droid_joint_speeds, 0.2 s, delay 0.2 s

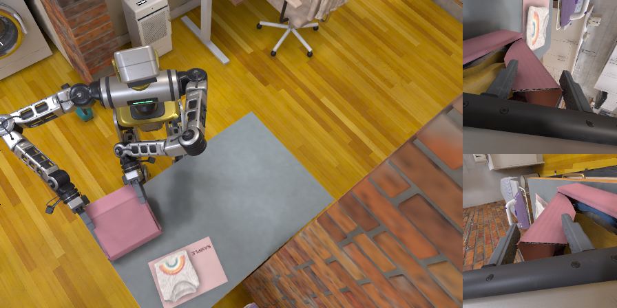R joints 60 78 -71 118 47 -25 -61, 525 -258 171, 81 39 -44, -34 -30 -89, 62. L joints 100 -8 -110 103 43 -105 28, 454 -55 171, 87 20 -44, 46 -3 89, 62. Torso joints 436. Base. Camera 922 80 1546, -39 16 -90, 21 97 8

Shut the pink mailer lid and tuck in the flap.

[0.05, 0.03, -0.06, -0.02, 0.04, 0.05, -0.38, 0.44, 0.06, 0.00, -0.04, 0.04, 0.05, 0.04, -0.25, 0.44, 0.000, 0.000, 0.000, 0.00]
